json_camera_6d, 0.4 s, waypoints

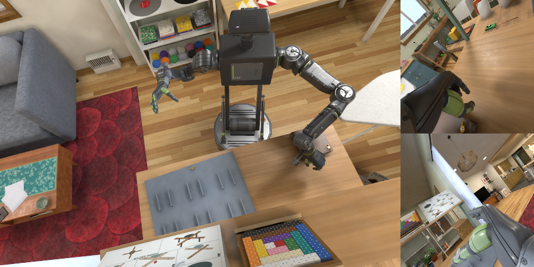R -169 -147 1209, 56 76 -33, -81 42 -42, 96, tips 15 -12 123, 21 106 124, 4 106 125, -13 107 122, -28 104 102. L 580 173 1252, 13 40 90, -83 -45 33, 10, tips 15 -29 124, 15 -64 125, 6 -44 74, -10 -40 66, -21 -39 59. Base. Camera 2226, -14 -40 -91
{"right": {"position": [-0.169, -0.147, 1.209], "rotation": [0.178, -0.503, -0.846, -0.806, 0.418, -0.418], "gripper": 0.096, "thumb": [0.015, -0.012, 0.123], "index": [0.021, 0.106, 0.124], "middle": [0.004, 0.106, 0.125], "ring": [-0.013, 0.107, 0.122], "little": [-0.028, 0.104, 0.102]}, "left": {"position": [0.580, 0.173, 1.252], "rotation": [-0.541, 0.795, -0.274, -0.830, -0.453, 0.325], "gripper": 0.010, "thumb": [0.015, -0.029, 0.124], "index": [0.015, -0.064, 0.125], "middle": [0.006, -0.044, 0.074], "ring": [-0.010, -0.040, 0.066], "little": [-0.021, -0.039, 0.059]}, "base": [0.000, 0.000, 0.000]}

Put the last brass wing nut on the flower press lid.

{"right": {"position": [-0.168, -0.148, 1.209], "rotation": [0.178, -0.504, -0.845, -0.806, 0.418, -0.419], "gripper": 0.096, "thumb": [0.015, -0.012, 0.123], "index": [0.021, 0.106, 0.124], "middle": [0.004, 0.106, 0.125], "ring": [-0.013, 0.107, 0.122], "little": [-0.028, 0.104, 0.102]}, "left": {"position": [0.581, 0.173, 1.252], "rotation": [-0.541, 0.795, -0.275, -0.830, -0.453, 0.325], "gripper": 0.010, "thumb": [0.015, -0.029, 0.124], "index": [0.015, -0.064, 0.126], "middle": [0.006, -0.044, 0.074], "ring": [-0.010, -0.040, 0.065], "little": [-0.021, -0.039, 0.059]}, "base": [-0.009, -0.071, -0.220]}
